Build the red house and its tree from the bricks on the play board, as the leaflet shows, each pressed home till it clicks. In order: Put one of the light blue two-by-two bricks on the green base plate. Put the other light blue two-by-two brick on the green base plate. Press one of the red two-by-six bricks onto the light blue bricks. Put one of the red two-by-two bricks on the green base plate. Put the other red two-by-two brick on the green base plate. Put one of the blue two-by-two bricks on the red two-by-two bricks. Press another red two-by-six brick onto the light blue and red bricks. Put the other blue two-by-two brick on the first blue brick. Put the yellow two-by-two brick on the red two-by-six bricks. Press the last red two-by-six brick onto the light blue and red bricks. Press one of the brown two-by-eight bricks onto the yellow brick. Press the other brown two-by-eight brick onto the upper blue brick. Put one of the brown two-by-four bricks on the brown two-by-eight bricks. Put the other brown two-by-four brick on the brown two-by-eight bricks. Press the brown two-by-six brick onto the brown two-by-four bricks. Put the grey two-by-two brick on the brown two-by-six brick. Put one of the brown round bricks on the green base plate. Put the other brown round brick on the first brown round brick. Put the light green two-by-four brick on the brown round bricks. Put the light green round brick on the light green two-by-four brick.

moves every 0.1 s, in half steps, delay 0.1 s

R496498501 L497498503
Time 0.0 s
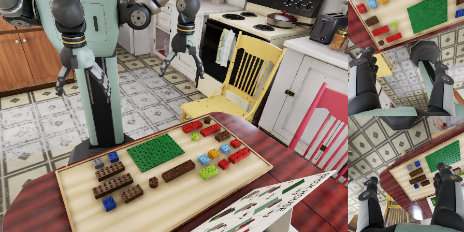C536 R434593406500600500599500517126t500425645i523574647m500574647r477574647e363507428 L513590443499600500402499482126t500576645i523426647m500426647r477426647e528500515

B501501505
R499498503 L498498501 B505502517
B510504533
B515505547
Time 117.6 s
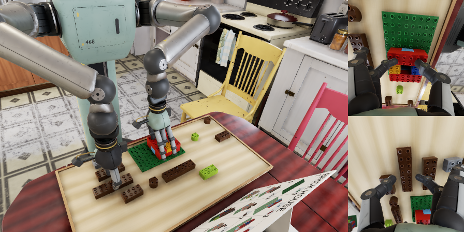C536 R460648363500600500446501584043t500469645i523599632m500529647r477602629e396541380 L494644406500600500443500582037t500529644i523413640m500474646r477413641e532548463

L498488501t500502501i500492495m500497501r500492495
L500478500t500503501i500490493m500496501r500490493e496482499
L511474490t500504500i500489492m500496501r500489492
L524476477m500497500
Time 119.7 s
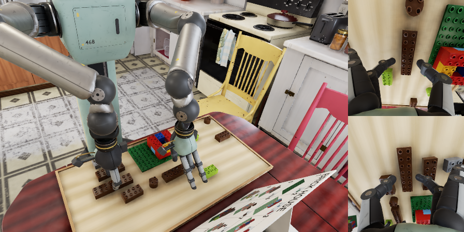C536 R460648363500600500446500584043t500469645i523599632m500529647r477602629e396541380 L516648382500600500442500582047t500534645i523399630m500469646r477399630e518552452

L494528506500502500500t500499500i500499499m500501500r500499499
L499526503t500496499m500505499
L499516504t500500501i500496496m500498501r500496496
L499504504
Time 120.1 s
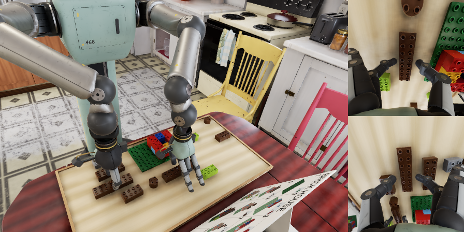C536 R460648363500600500446500584043t500469645i523599632m500529647r477602629e396541380 L515654382500600500443500582040t500531644i523400632m500473646r477400632e518556452

hold
Li500498498r500497498
hold
hold
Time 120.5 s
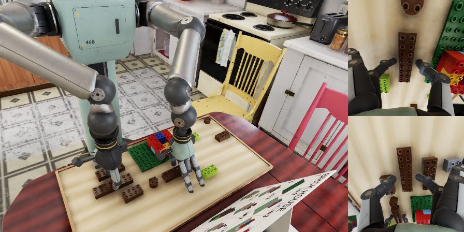C536 R460648363500600500446500584043t500469645i523599632m500529647r477602629e396541380 L515654382500600500443500582042t500531645i523401632m500471647r477399630e518556452

Lt500496500i500497497m500503500
Lt500492499m500507500
Lt500494499m500510500
Lt500494500m500505500
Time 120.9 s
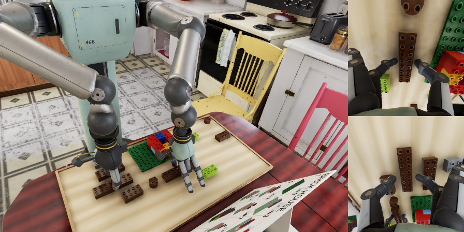C536 R460648363500600500446500584043t500469645i523599632m500529647r477602629e396541380 L515654382500600500443500582032t500526645i523401633m500477647r477397629e518556452

Lt500495500m500505500
Lt500496499m500507498
Lt500487495i500499499m500521491r500505504
Lt500478491i500502502m500534483r500506505
L499490504t500476489i500505504m500536481r500506505
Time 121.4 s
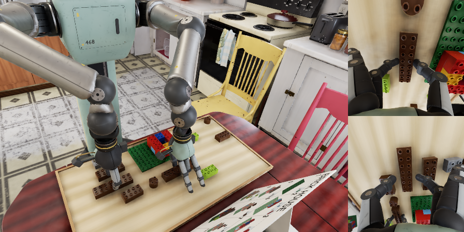C536 R460648363500600500446500584043t500469645i523599632m500529647r477602629e396541380 L515654382500600500443500582026t500523645i523402633m500480646r477400631e518556452

L499476504t500476490i500506504r500506505
L497456510i500506504m500536482r500506505
L491438522i500505504r500507505
L485430537i500507504r500507504e530452526
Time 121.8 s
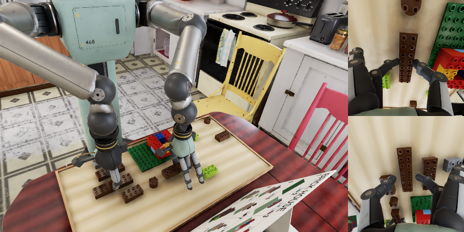C536 R460648363500600500446500584043t500469645i523599632m500529647r477602629e396541380 L514647383500600500443500582025t500523644i523409638m500480646r477406637e521550454

L478440552r500506504e537454534
L472456565i500504502r500507504e540468537
L467472571i500504502r500507504e538476538
L469486564i500505502r500504502e527476531
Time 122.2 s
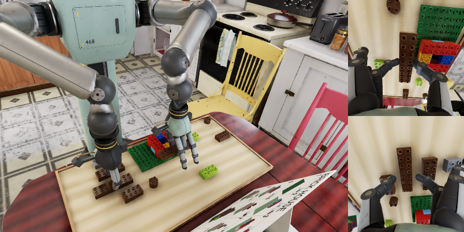C536 R460648364500600500446500584043t500469645i523599632m500529647r477602629e396541380 L509636395501600500443501582025t500523644i523415642m500480646r477415642e531541463

L476502553r500503501e518484521
L483514537i500504502r500503501e510496511
L493520517e504512501
L499518504i500502501r500503501e501514496
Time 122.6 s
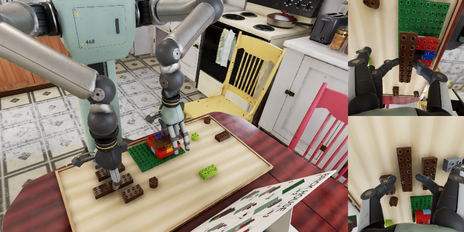C536 R460648364500600500446500584043t500469645i523599632m500529647r477602629e396541380 L504637405501600500443500582025t500523644i523421644m500480646r477420644e534540467

L498512501
L498506501
hold
hold
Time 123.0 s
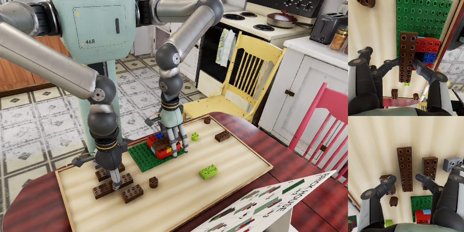C536 R460648363500600500446500584043t500469645i523599632m500529647r477602629e396541380 L504640404500600500443500582025t500523644i523422645m500480646r477422645e533541466

hold
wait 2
L499502503
L499506503
L499508503
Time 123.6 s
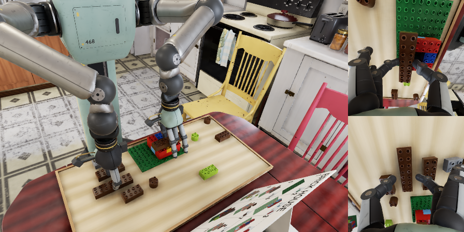C536 R460648363500600500446500584043t500469645i523599632m500529647r477602629e396541380 L504641405500600500443500582025t500523644i523422645m500480646r477422645e533541466

L498506501
L498506501
L499506503
L501506502
